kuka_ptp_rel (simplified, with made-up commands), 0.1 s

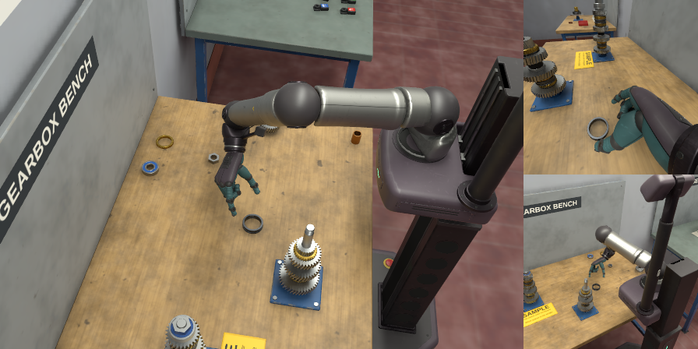R joints -21 78 -44 86 -87 -91 72, 484 91 87, -50 29 -82, 51 86 0, 58, tips 15 -3 125, 15 96 126, 6 43 74, -10 40 66, -21 39 59. Torso joints 804. Base. Camera 389 967 1236, 4 -65 -76, -99 -14 6

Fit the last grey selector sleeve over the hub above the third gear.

PTP_REL {A1 0.05, A2 0.56, A3 0.37, A4 -0.10, A5 0.31, A6 0.36, A7 -0.37}
GRIP(57.4)
